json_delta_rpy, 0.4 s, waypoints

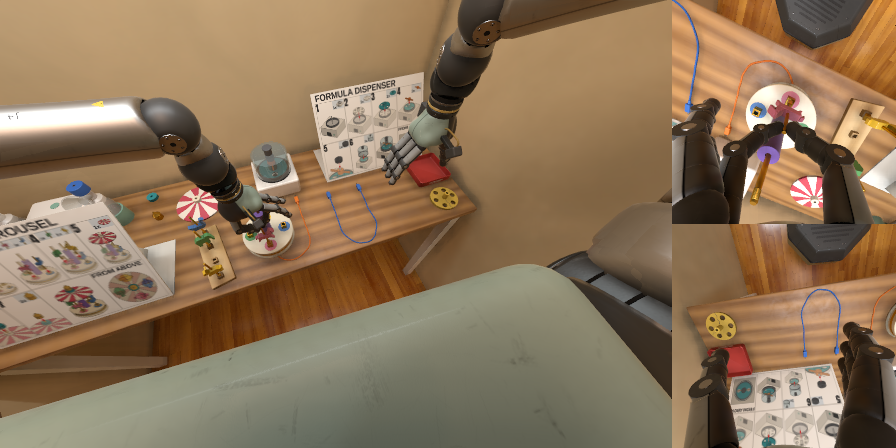R 458 -322 267, 0 0 -100, 0 100 0, 126, tips 0 -75 145, 23 74 147, 0 74 147, -23 74 147. L 466 95 158, 1 -12 -99, -39 91 -12, 0, tips 0 11 144, 23 -78 145, 0 -7 146, -23 -89 140. Base. Camera 120 -19 669, 50 -14 -86, -27 -96 0

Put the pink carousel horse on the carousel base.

{"right": {"position": {"x": 0.0, "y": -0.1, "z": 0.0}}, "left": {"position": {"x": -0.6, "y": 0.0, "z": -3.2}, "thumb": {"thumb_x": 0.0, "thumb_y": -8.0, "thumb_z": -3.1}, "index": {"index_x": 0.0, "index_y": -0.1, "index_z": -0.1}, "middle": {"middle_x": 0.0, "middle_y": 12.7, "middle_z": -6.6}, "ring": {"ring_x": 0.0, "ring_y": -0.9, "ring_z": -0.9}}, "base": {"forward": 0.0, "left": -0.1, "turn_left": 0.0}}
